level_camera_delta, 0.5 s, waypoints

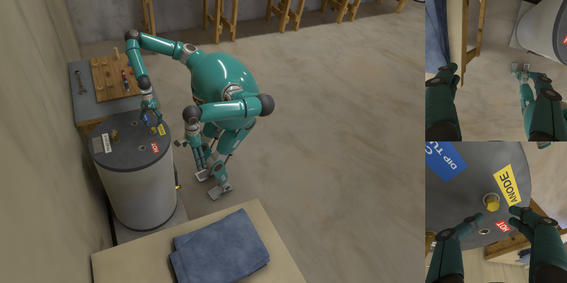R -302 1144 1207, 14 92 -37, 99 -16 -5, 43, tips 0 -30 145, 12 30 146, -12 30 146. L -55 971 832, 0 100 0, -52 0 85, 126, tips 0 75 145, 12 -74 147, -12 -74 147. Base. Camera 2001, 2 73 69, 100 -3 0

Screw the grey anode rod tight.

R501500498519385539501t500501500i500500500m500499500 L500500500 B500500500
